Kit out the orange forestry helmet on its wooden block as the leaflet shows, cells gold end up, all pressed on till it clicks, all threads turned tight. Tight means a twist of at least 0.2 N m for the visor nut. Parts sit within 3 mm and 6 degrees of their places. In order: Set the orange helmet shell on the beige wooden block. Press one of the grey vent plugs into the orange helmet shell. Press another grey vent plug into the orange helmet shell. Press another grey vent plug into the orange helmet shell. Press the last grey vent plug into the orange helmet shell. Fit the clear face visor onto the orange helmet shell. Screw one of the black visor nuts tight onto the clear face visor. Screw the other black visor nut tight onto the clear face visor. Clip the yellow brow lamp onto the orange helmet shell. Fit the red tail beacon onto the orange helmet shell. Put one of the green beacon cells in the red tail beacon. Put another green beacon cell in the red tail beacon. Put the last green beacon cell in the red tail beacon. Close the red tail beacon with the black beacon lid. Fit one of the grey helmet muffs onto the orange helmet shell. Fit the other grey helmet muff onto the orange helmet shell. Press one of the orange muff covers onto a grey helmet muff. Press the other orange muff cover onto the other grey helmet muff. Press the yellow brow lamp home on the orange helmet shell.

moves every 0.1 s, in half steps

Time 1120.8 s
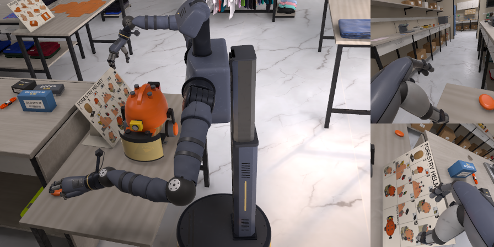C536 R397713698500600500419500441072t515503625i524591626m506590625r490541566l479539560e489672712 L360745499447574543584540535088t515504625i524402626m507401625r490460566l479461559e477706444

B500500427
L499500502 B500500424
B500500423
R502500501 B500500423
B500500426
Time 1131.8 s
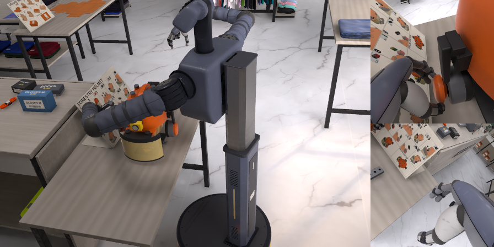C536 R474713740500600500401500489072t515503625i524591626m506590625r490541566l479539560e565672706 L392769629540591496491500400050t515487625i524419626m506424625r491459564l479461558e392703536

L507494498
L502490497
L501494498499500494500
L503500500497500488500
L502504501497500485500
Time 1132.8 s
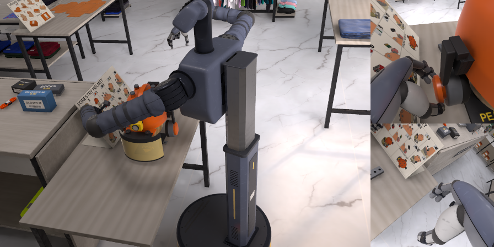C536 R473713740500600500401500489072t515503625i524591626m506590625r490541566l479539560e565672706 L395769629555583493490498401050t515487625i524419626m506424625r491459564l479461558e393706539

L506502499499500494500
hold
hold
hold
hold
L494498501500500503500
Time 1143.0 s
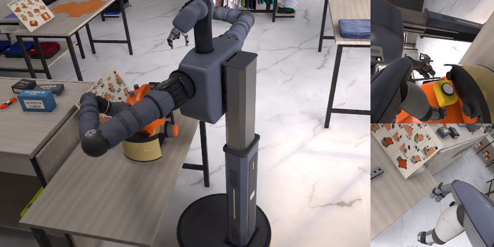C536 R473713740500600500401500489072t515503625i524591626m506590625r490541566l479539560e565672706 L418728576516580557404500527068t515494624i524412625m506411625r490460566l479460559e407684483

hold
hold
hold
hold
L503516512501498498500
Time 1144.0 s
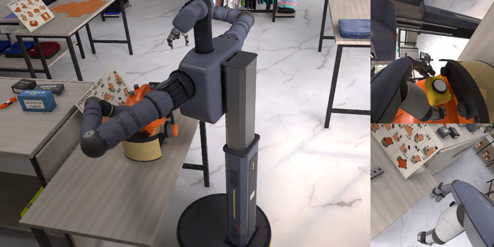C536 R473713740500600500401500489072t515503625i524591626m506590625r490541566l479539560e565672706 L419735581516579559403500526068t515494624i524412625m506411625r490460566l479460559e405687487

L500500500
Lt500495500i500504500m500504500
Lt500494500m500505500
Lt500494500i500505500m500505500
Lt500495500i500505500m500505500
Lt500496500i500505500m500505500
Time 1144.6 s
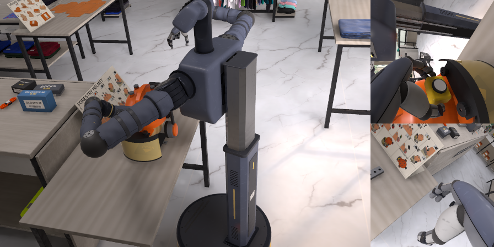C536 R473713740500600500401500489072t515503625i524591626m506590625r490541566l479539560e565672706 L419736581516579559403500526054t515487624i524418625m506418625r490460566l479460559e405687487

Lt500496500i500505500m500505500
Lt500501500i500505500m500502500
Lt500492499m500504499
Lt502473495i499511498m500512497r500500498l500500498
Lt504457487i498519496m499519494r500500497
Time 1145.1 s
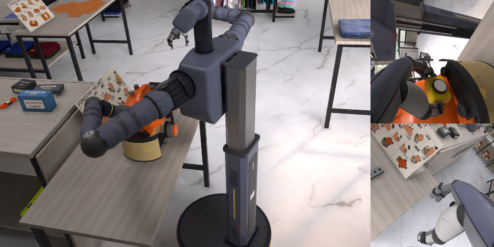C536 R473713740500600500401500489072t515503625i524591626m506590625r490541566l479539560e565672706 L419736581516579559403500526049t515485624i524421625m507421625r490460565l479460558e405687487

Lt505455484i498522495m499521493r500500497l500500497
L502494501496500502500t505454483i498525494m499524492r500500497
L503488505492500504500r500500497l501499498
Lr500500497l501499498
Lr500500497l500499498
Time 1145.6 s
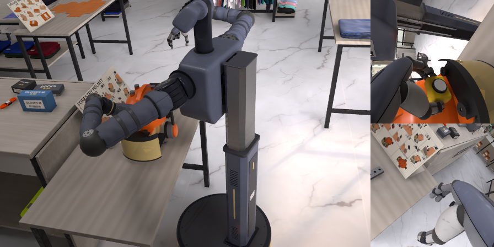C536 R473713740500600500401500489072t515503625i524591626m506590625r490541566l479539560e565672706 L420734582515582556403500526048t516484624i524421625m506421625r490460560l479459554e404687488

hold
Lr500499497l500500498
Lt503464489i498519496m499518495r500499498
Lt501487498i499506499m500506499r500500501l501500500
Lt500501500i500499500m500499500l500500501
Lt500502500i500498500m500498500
Lt500503500i500497500m500497500
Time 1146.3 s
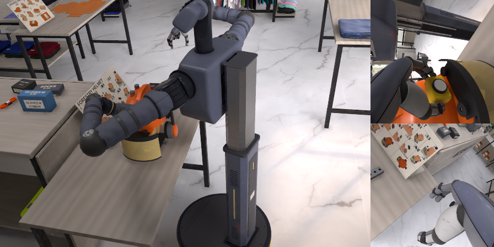C536 R474713740500600500401500489072t515503625i524591626m506590625r490541566l479539560e565672706 L420734582515582556403500526053t515487624i524419625m506419625r490460559l478459553e404687488

Lt500503500i500496500m500496500
Lt500512499i500490500m500490500r500500502l500500502
Lt500509500i500493500m500493500
Lt500505500i500497500m500497500
Li500501500r500500502l500500502
L498496499t500499500
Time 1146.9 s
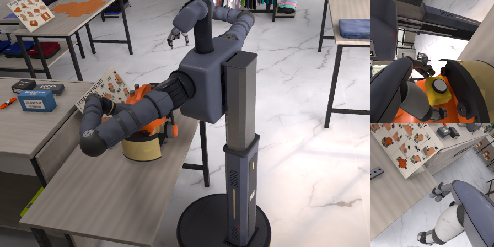C536 R474713740500600500401500489072t515503625i524591626m506590625r490541566l479539560e565672706 L420734582515582556403500526070t515496624i524411625m506411625r490460562l478459556e404687488

L497486490t500499500r500500502
L495474481r500500502l500500502
L494468475r500500502
L495468478r500500503l501502502
L497480488
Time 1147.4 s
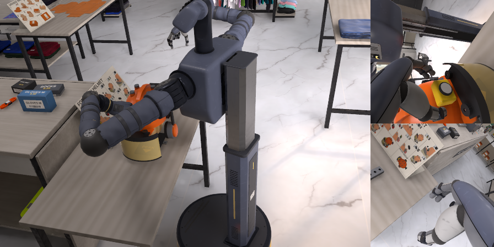C536 R474713740500600500401500489072t515503625i524591626m506590625r490541566l479539560e565672706 L418728577515582556403500526069t515495624i524411625m506411625r490460565l478460559e406684485

L498494496
hold
L500500500
L498500496
L483494479498492499500
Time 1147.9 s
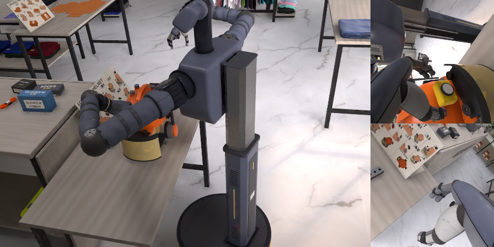C536 R473713740500600500401500489072t515503625i524591626m506590625r490541566l479539560e565672706 L418727576515582556403500526069t515495624i524411625m506411625r491460566l479461559e407684484

L462492464495482496500
L431516458491466493500
L406548464487452490500
L398568477484444488500
L399572491481440485500
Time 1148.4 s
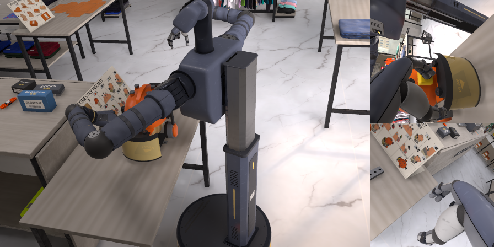C536 R474712740499600500401499489072t515503625i524591626m506590625r490541566l479539560e565672706 L398735567503586551401508491069t515495624i524411625m506411625r491460566l479461559e411682479

L403574507482436483500
L402574517484436485500e478520528
L400574523486440486500
L399570527489446488500
L419560525492460491500
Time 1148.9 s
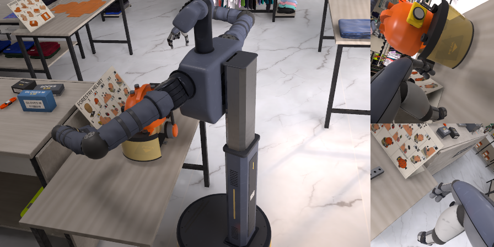C536 R474713740500600500401500489072t515503625i524591626m506590625r490541566l479539560e565672706 L371755571492593536423517439069t515495624i524411625m506411625r491460566l479461559e405690488

L441544519497474495500
L470522512
L492506504
hold
hold
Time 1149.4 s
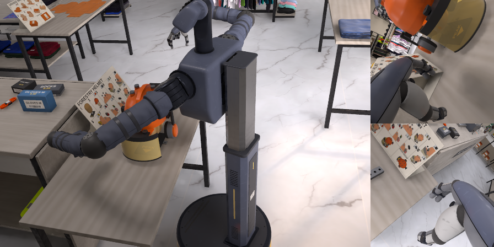C536 R474713740500600500401500489072t515503625i524591626m506590625r490541566l479539560e565672706 L363761573491594534431518430069t515495624i524411625m506411625r491460566l479461559e402694493

hold
L499500502
hold
hold
hold
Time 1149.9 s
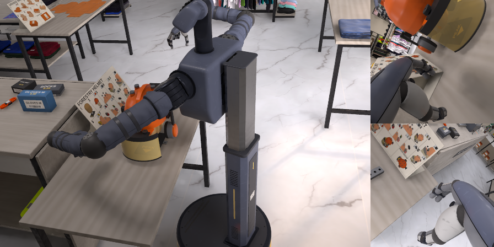C536 R473713740500600500401500489072t515503625i524591626m506590625r490541566l479539560e565672706 L362761573490594534431518430069t515495624i524411625m506411625r491460566l479461559e402694493

hold
hold
hold
hold
hold
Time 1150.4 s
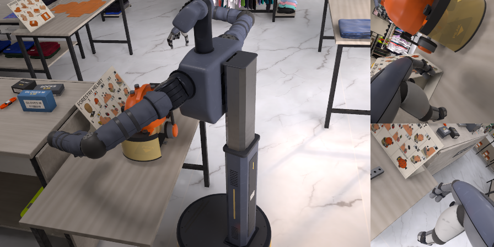C536 R473713740500600500401500489072t515503625i524591626m506590625r490541566l479539560e565672706 L362761573490594534431518430069t515495624i524411625m506411625r491460566l479461559e402694493

done
